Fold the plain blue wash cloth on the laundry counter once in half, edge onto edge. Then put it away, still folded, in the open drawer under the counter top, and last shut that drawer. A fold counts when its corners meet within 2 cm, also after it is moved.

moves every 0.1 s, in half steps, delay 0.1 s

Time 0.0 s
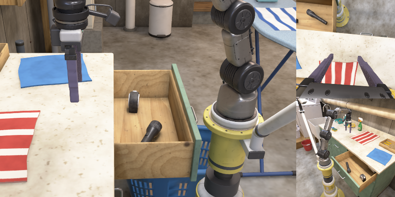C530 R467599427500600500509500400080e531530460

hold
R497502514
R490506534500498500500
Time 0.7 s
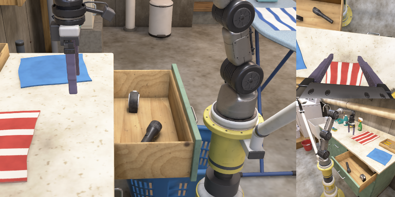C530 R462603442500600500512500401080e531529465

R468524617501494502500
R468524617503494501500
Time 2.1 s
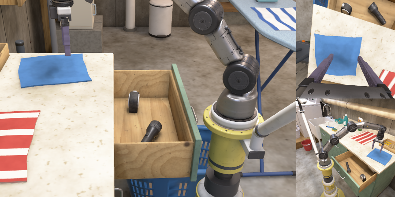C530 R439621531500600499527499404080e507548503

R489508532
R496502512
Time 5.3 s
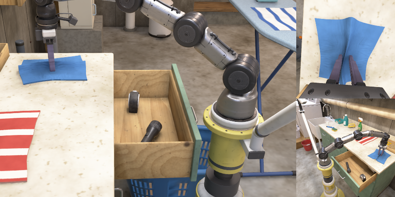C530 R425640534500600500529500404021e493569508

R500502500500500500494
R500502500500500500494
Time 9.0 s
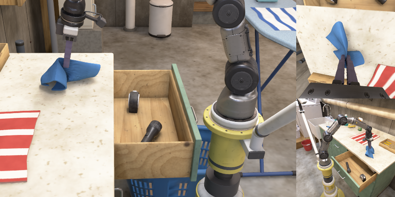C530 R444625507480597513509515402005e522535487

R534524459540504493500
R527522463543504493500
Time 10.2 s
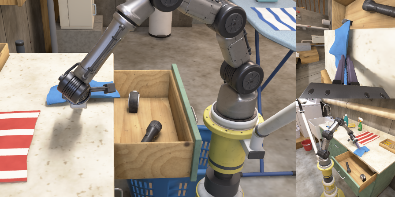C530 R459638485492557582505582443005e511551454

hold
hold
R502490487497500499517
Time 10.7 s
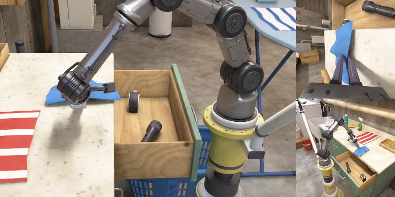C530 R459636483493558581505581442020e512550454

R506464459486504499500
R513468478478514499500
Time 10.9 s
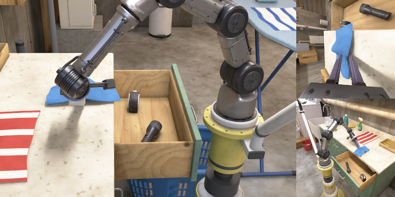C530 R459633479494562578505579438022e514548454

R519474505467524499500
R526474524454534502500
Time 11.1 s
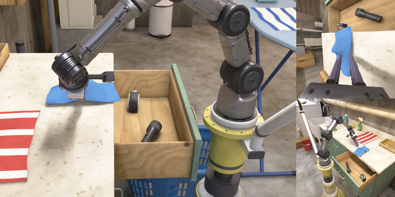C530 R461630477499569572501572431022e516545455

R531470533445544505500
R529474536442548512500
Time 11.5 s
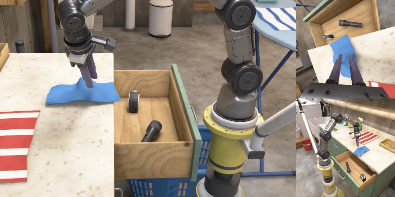C530 R467624484511593536470537412022e524535470

R504502530448552526500
R500508528453552530500
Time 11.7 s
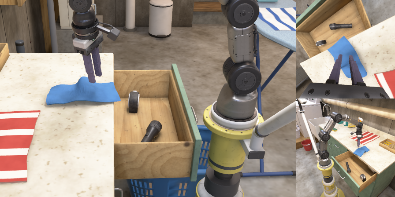C530 R468623488507599514450516415022e529532478

R500510528456552536500
R499510526459552541500
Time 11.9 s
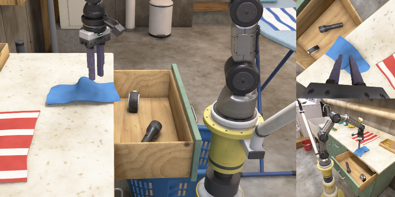C530 R468624491496600496434494425022e534530483

R497510525463550543500
R498510524472546542500
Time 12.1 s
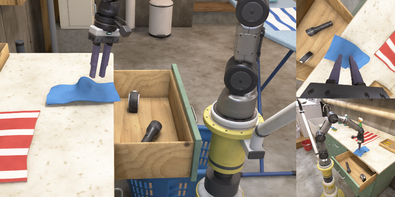C530 R468626494478596484423472442022e541528486

R499508522479542538500
R498506520481540539500
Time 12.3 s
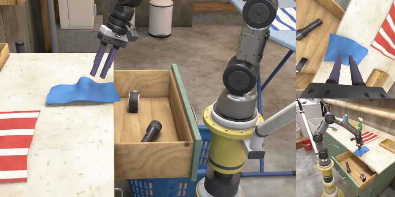C530 R468627497460589480421455459022e547528488

R498506520486538539500
R498506520489536537500
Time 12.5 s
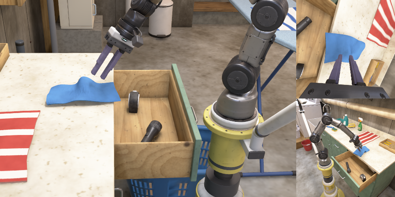C530 R468627499444581482423441475022e553529487

R499504517492532533500
R498504513495526526500
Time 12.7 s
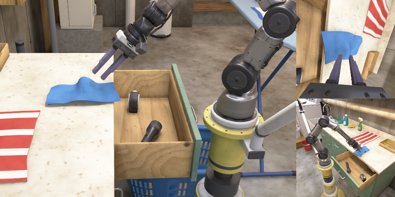C530 R468628501432572487429430487022e558534485

R500504507498516515500
hold
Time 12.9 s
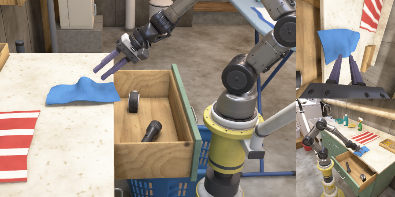C530 R468629502425565493435424493022e564539482

R500500500
hold
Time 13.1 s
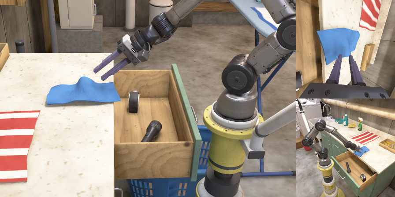C530 R468629503424565493436424494022e565541481

hold
R500510500
R500524500
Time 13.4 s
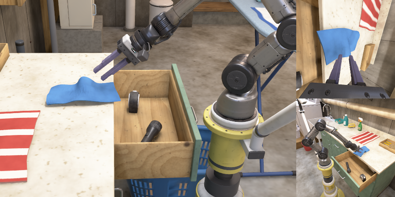C530 R468629503424565493435424494022e565541482

R500532500e490520506
R500532500e490520506
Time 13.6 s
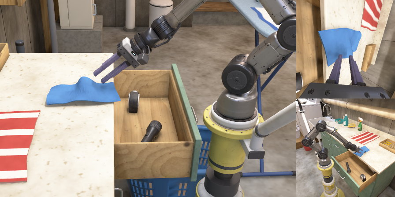C530 R468632503424565493435424494022e564542482

R503522498501500502500e498514501
R511508496
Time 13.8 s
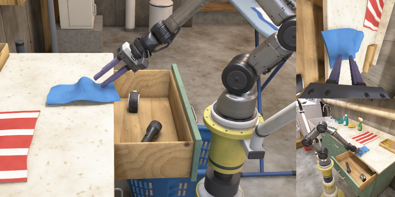C530 R468635503424565493436424494022e563545483

R518504494
R519504496
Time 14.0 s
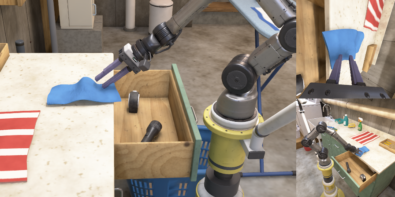C530 R469635502423564494436423494021e564545482

R518504494499500498500
R518504494
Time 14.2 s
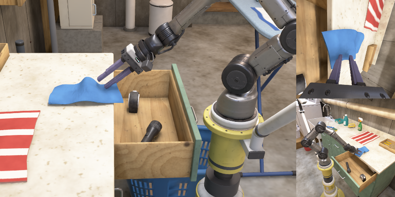C530 R471635502423564494436423494021e566545481

R513504495
hold
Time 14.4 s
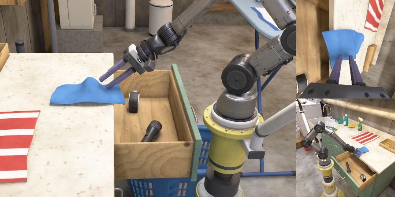C530 R472635501423564494436423494021e567545481

hold
R502504499
hold
R504496500
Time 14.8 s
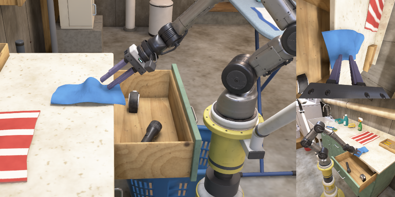C530 R473635501423564494436423494021e568545480

R507480500
R517472501498500501500
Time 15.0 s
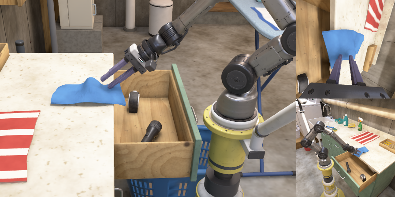C530 R473634501424564493436423494022e568545480

R534478506499500505500
R552490509499500510500
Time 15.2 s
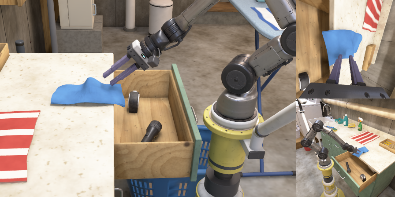C530 R476631501423563493437423495022e570542479

R565498512500500512500
R563510511498500513500
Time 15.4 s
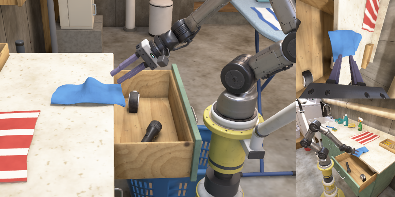C530 R482630502420560493440420495022e574543476

R546526507498500513500
R525538503500500512500
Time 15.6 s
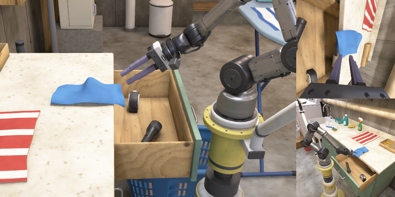C530 R489632504417556493444417496022e577545472

R510540501499500510500e480524517
R503530501500500507500e477512523
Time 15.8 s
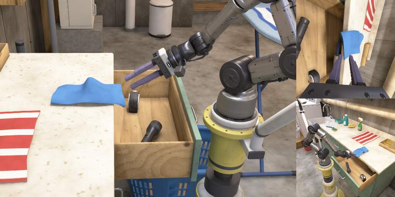C530 R491637504415552493448415495022e577549471

R500514500
hold
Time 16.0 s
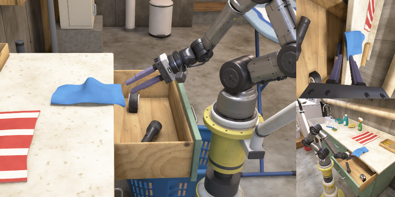C530 R491639504414550493450413496022e574550474

hold
R486502499500500500511e489496513
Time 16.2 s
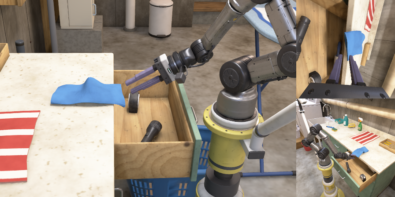C530 R491639504414550493450413495022e574550474

R474504499e480492526
R467504499e475492529
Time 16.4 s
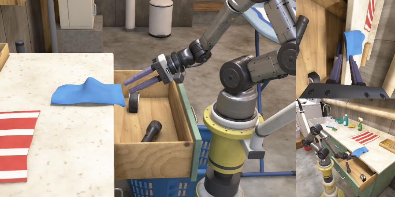C530 R489640504414550493450413495029e573550475

R467502499e474494527
R469502500e476496522
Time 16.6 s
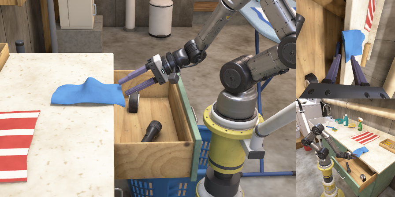C530 R485640504414550493450413495033e570549478

R474502499e481500516
R484500500
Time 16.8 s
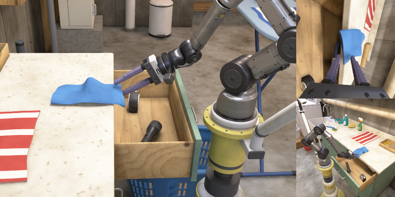C530 R482640504414550493450413495033e568549481

R496500500
hold
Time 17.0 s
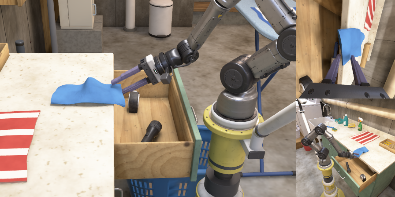C530 R481640504414550493450413495033e566549482

hold
R500494500500500500493
R500490500
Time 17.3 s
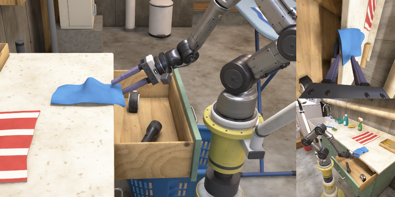C530 R481640504414550493450413495033e566549482

R500492500500500500493
hold
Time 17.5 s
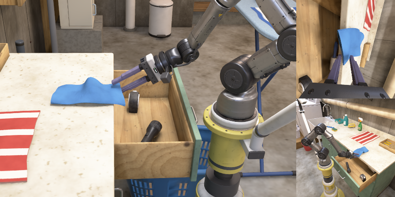C530 R481639504414550493450413495026e567548481

R500500500500500500493
hold
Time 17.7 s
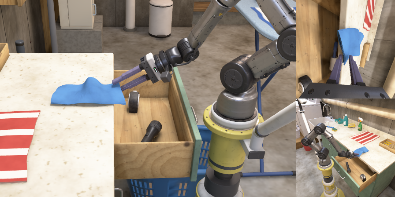C530 R481639504414550493450413495021e567548481

R500500500500500500495
hold
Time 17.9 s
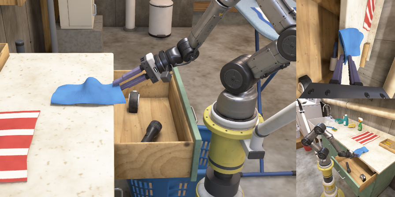C530 R481639504414550493450413495014e567548481

R500500500500500500497
hold
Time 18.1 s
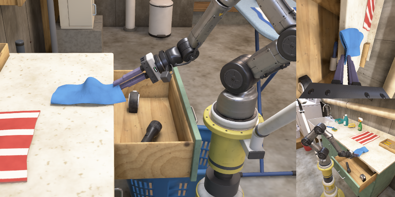C530 R481639504414550493450413495008e567548481

hold
hold
R503480501501496490497
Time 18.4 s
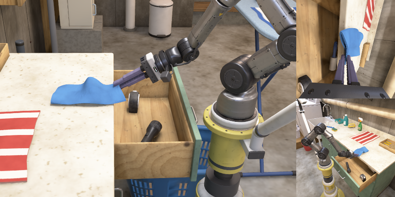C530 R481639504414550493450413495006e567548481

R504456500501494478504
R503440498502492473500e515434486
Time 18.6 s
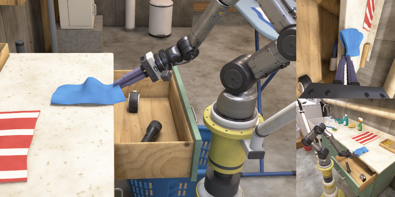C530 R481637504415552492448415495005e568546481

R506434499503490470500e518438487
R508432498505486469500e514442489
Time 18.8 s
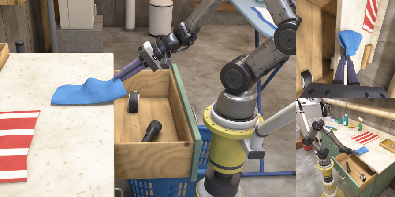C530 R481631504421561490440421492006e569538479

R509434495506484471500e510448494
R511432491508482470500e507452496
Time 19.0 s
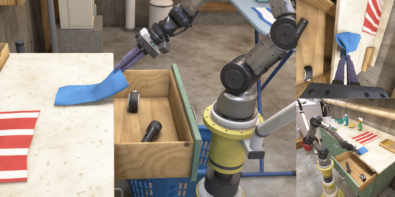C530 R482623503430570487431428488006e571532478

R516426488510474466500e505460497
R520422486511468463500
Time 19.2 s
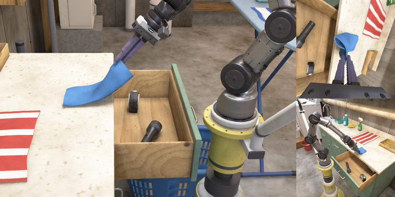C530 R483616502439578485425437481006e572526477

R525418483515464463500
R527420479520462463500
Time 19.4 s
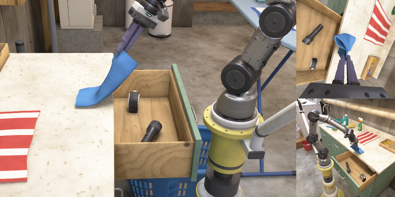C530 R485607501452586482420449469006e572523477

R533436473522458466500
R540456465523456472500
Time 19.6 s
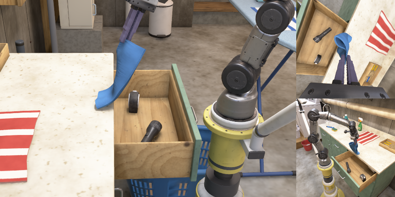C530 R488598498467593482419463454006e572521478

R546480456524452478500
R550500451524450486500
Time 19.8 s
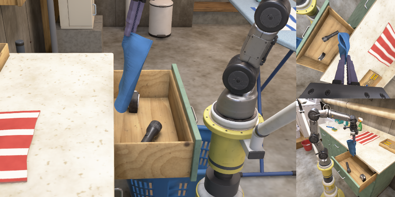C530 R493593494480597486425476439006e573521478

R551514449524448493500
R545522447522448498500
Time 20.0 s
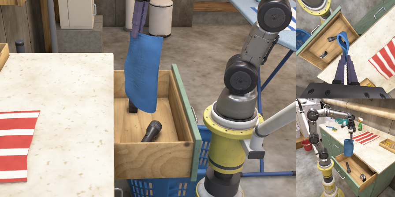C530 R498592489488599493437487424006e576521478

R529536448516450507500
R512550451508450514500
